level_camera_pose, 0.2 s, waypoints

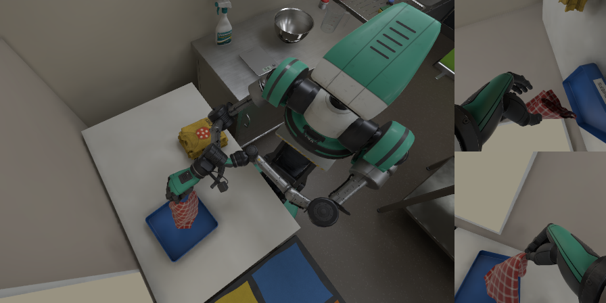R -133 780 180, -24 93 -30, -85 -34 -40, 0, tips 9 40 125, 17 49 125, 3 53 127, -13 47 121, -27 49 109. L -48 877 288, -52 39 -76, 85 16 -50, 62, tips 15 -8 125, 21 -85 126, 4 -87 126, -13 -88 122, -26 -84 110. Base. Camera 1916, 5 90 43, 100 -5 0
R467695295476593470415466460000t500500500i500500500m500500500r500500500l500500500 L488719322448539424585516450062t500500500i500500500m500500500r500500500l500500500 B500500500

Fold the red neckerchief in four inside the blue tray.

Rt509527489i502486494m502489495 L486719318448539424585516450055t500492500i500503500m500503500r500502500l499497499
